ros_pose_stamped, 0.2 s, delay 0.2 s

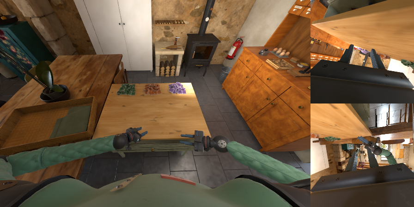R 390 -172 953, 28 89 -37, -96 23 -16, 30. L 489 90 863, 59 -59 -55, 62 77 -16, 51. Base. Head 0 50. Camera 133 -1 1608, 64 0 -77, 0 -100 0
right_pose: {position: {x: 0.3898, y: -0.1723, z: 0.9529}, orientation: {x: -0.547, y: 0.622, z: 0.291, w: 0.478}}
right_gripper: {position: 0.0300}
left_pose: {position: {x: 0.4892, y: 0.0905, z: 0.8635}, orientation: {x: 0.256, y: 0.842, z: -0.224, w: 0.419}}
left_gripper: {position: 0.0506}
base: {forward: 0.0000, left: 0.0000, turn_left: 0.000}
head: {pan: -0.002, tilt: 0.872}

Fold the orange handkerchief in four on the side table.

right_pose: {position: {x: 0.3897, y: -0.1725, z: 0.9531}, orientation: {x: -0.548, y: 0.622, z: 0.291, w: 0.478}}
left_pose: {position: {x: 0.5834, y: 0.1157, z: 0.8583}, orientation: {x: -0.083, y: 0.919, z: -0.207, w: 0.324}}
base: {forward: 0.0001, left: 0.0000, turn_left: 0.000}
